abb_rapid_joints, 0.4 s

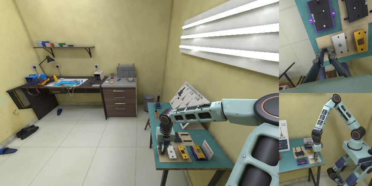R joints 58 49 72 124 -60 56 -130, 422 -11 829, 0 -1 -100, 0 -100 1, 15. Torso joints 286. Base. Camera 12 135 1453, 89 0 -45, 0 -100 0
MoveAbsJ [57.9,48.5,71.9,123.8,-59.9,56.1,-130.3], vmax, fine, tool0;
g_MoveTo 14.5;
Set_torso [286.1];
Set_base [0.0,0.0,0.0];

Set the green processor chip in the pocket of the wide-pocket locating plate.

MoveAbsJ [58.2,47.7,72.5,123.3,-58.5,56.5,-129.2], vmax, fine, tool0;
g_MoveTo 11.3;
Set_base [0.0,-0.2,0.0];
